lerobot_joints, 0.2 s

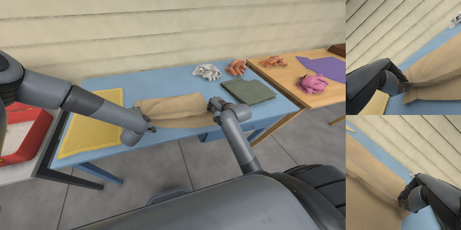R joints -15 21 3 126 16 -54 7, 513 -347 868, 34 0 -94, 94 0 34, 0, tips 15 38 123, 24 49 125, 6 51 125, -13 48 121. L joints 105 34 -125 112 -162 73 -41, 567 68 863, 50 0 -87, -87 0 -50, 0, tips 16 -38 124, 24 -53 126, 6 -53 125, -13 -48 121. Torso joints 642. Base. Head -14 52. Camera 123 -19 1390, 60 -15 -78, -25 -97 0
{"right_j1.pos": -15.4, "right_j2.pos": 20.9, "right_j3.pos": 2.9, "right_j4.pos": 126.3, "right_j5.pos": 16.4, "right_j6.pos": -53.8, "right_j7.pos": 7.5, "right_grip.pos": 0, "right_thumb_x.pos": 14.8, "right_thumb_y.pos": 38.3, "right_thumb_z.pos": 123.5, "right_index_x.pos": 23.7, "right_index_y.pos": 49.4, "right_index_z.pos": 124.6, "right_middle_x.pos": 5.6, "right_middle_y.pos": 51.0, "right_middle_z.pos": 124.5, "right_ring_x.pos": -12.6, "right_ring_y.pos": 47.7, "right_ring_z.pos": 121.0, "left_j1.pos": 104.5, "left_j2.pos": 34.0, "left_j3.pos": -125.0, "left_j4.pos": 112.4, "left_j5.pos": -162.4, "left_j6.pos": 72.9, "left_j7.pos": -41.3, "left_grip.pos": 0, "left_thumb_x.pos": 15.5, "left_thumb_y.pos": -38.5, "left_thumb_z.pos": 124.4, "left_index_x.pos": 24.0, "left_index_y.pos": -52.7, "left_index_z.pos": 125.6, "left_middle_x.pos": 5.6, "left_middle_y.pos": -53.0, "left_middle_z.pos": 125.0, "left_ring_x.pos": -12.6, "left_ring_y.pos": -47.6, "left_ring_z.pos": 121.0, "t1.pos": 641.8, "forward.pos": 0.0, "left.pos": 0.0, "turn_left.pos": 0.0, "pan.pos": -14.3, "tilt.pos": 51.6}

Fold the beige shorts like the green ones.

{"right_j1.pos": -15.3, "right_j2.pos": 21.1, "right_j3.pos": 3.0, "right_j4.pos": 126.4, "right_j5.pos": 16.6, "right_j6.pos": -54.4, "right_j7.pos": 7.6, "right_grip.pos": 0, "right_thumb_x.pos": 16.8, "right_thumb_y.pos": 33.3, "right_thumb_z.pos": 122.5, "right_index_x.pos": 24.7, "right_index_y.pos": 62.4, "right_index_z.pos": 125.6, "right_middle_x.pos": 5.6, "right_middle_y.pos": 61.0, "right_middle_z.pos": 124.5, "right_ring_x.pos": -14.6, "right_ring_y.pos": 67.7, "right_ring_z.pos": 123.0, "left_j1.pos": 104.5, "left_j2.pos": 34.0, "left_j3.pos": -125.0, "left_j4.pos": 112.4, "left_j5.pos": -162.4, "left_j6.pos": 72.9, "left_j7.pos": -41.3, "left_grip.pos": 0, "left_thumb_x.pos": 20.9, "left_thumb_y.pos": -70.5, "left_thumb_z.pos": 109.0, "left_index_x.pos": 22.0, "left_index_y.pos": -32.7, "left_index_z.pos": 116.5, "left_middle_x.pos": 5.6, "left_middle_y.pos": -44.5, "left_middle_z.pos": 119.9, "left_ring_x.pos": -13.1, "left_ring_y.pos": -48.3, "left_ring_z.pos": 121.0, "t1.pos": 641.8, "forward.pos": 0.0, "left.pos": 0.0, "turn_left.pos": 0.0, "pan.pos": -14.3, "tilt.pos": 51.6}
